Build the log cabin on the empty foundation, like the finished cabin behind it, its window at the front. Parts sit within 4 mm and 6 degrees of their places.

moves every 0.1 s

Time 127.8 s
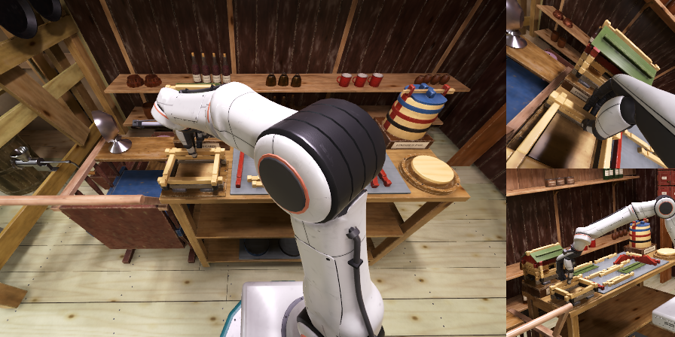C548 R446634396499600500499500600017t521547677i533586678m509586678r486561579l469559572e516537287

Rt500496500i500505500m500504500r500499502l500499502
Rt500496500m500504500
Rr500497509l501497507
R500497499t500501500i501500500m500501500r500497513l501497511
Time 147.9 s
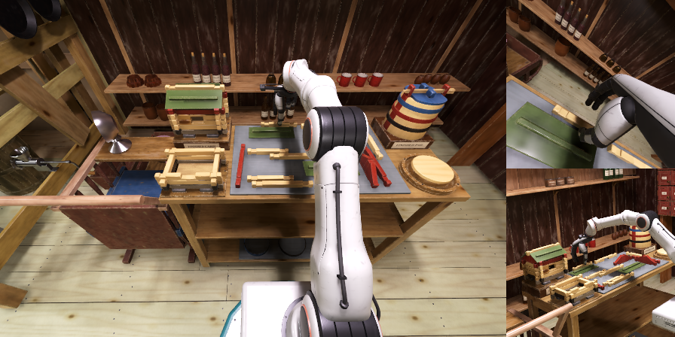C548 R532644463500600499499501600059t521526677i534606678m509607678r486557594l469556584e538562328

R501506499
R501502496
R501499493
R500498490
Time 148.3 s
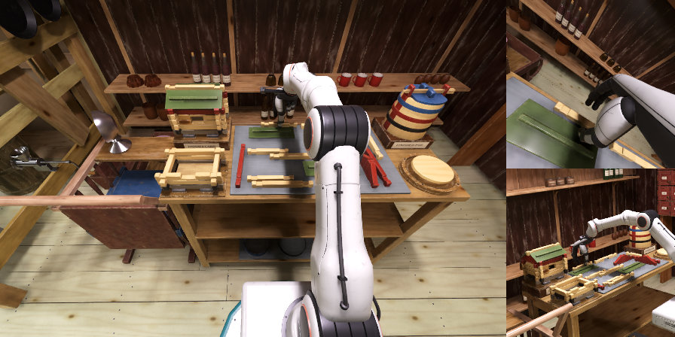C548 R532646461500600499499501600059t521526677i534606678m509607678r486557594l469556584e538561327

R500499489
R500499489
R500499488
R501499487
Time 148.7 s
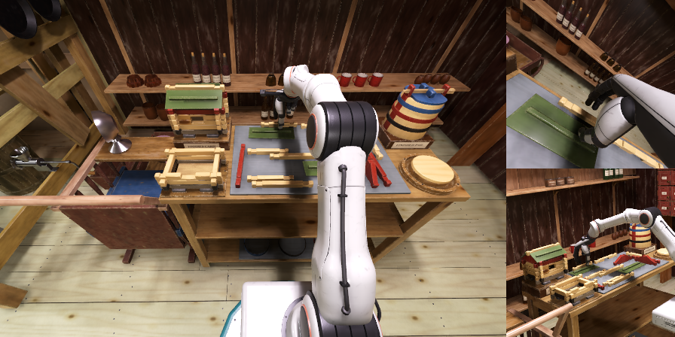C548 R532646456500600499499501600059t521526677i534606678m509607678r486557594l469556584e538557324

R501499488
R501499492
hold
hold
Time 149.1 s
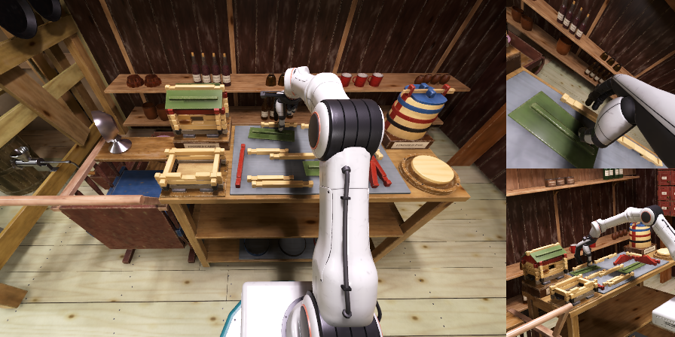C548 R532646454500600499499501600059t521526677i534606678m509607678r486557594l469556584e538555321

hold
R500498507500501500500t500507500i499493500m500495500
R500498513t500513500i499488500m500489500
R500499510t500513500i500487500m500488500
